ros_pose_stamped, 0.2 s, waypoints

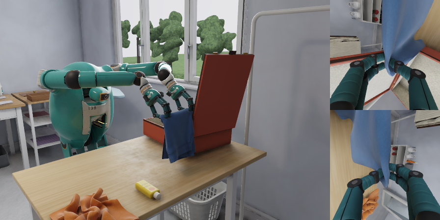R 704 -5 277, 70 5 -71, 71 6 70, 4, tips 0 -9 143, 12 13 146, -12 12 145. L 698 188 276, 71 6 -71, -71 -5 -71, 4, tips 0 16 145, 12 -6 145, -12 -4 146. Base. Camera 1547 -903 624, -66 71 -25, 73 68 -1
right_pose: {position: {x: 0.7037, y: -0.0046, z: 0.2774}, orientation: {x: 0.628, y: 0.679, z: 0.275, w: 0.261}}
right_gripper: {position: 0.0043}
right_thumb: {thumb_x: 0.0000, thumb_y: -0.0088, thumb_z: 0.1428}
right_index: {index_x: 0.0115, index_y: 0.0128, index_z: 0.1461}
right_middle: {middle_x: -0.0115, middle_y: 0.0124, middle_z: 0.1455}
left_pose: {position: {x: 0.6981, y: 0.1882, z: 0.2760}, orientation: {x: -0.676, y: 0.630, z: -0.258, w: 0.283}}
left_gripper: {position: 0.0045}
left_thumb: {thumb_x: 0.0000, thumb_y: 0.0164, thumb_z: 0.1449}
left_index: {index_x: 0.0115, index_y: -0.0064, index_z: 0.1448}
left_middle: {middle_x: -0.0115, middle_y: -0.0039, middle_z: 0.1464}
base: {forward: 0.0000, left: 0.0000, turn_left: 0.000}

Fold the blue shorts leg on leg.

right_pose: {position: {x: 0.7029, y: -0.0049, z: 0.2783}, orientation: {x: 0.628, y: 0.679, z: 0.276, w: 0.262}}
right_gripper: {position: 0.0000}
right_thumb: {thumb_x: 0.0000, thumb_y: 0.0123, thumb_z: 0.1302}
right_index: {index_x: 0.0115, index_y: -0.0072, index_z: 0.1368}
right_middle: {middle_x: -0.0115, middle_y: -0.0054, middle_z: 0.1372}
left_pose: {position: {x: 0.6970, y: 0.1888, z: 0.2799}, orientation: {x: -0.675, y: 0.630, z: -0.258, w: 0.286}}
left_gripper: {position: 0.0000}
left_thumb: {thumb_x: 0.0000, thumb_y: -0.0101, thumb_z: 0.1311}
left_index: {index_x: 0.0115, index_y: 0.0105, index_z: 0.1358}
left_middle: {middle_x: -0.0115, middle_y: 0.0154, middle_z: 0.1352}
base: {forward: -0.0001, left: 0.0000, turn_left: 0.000}
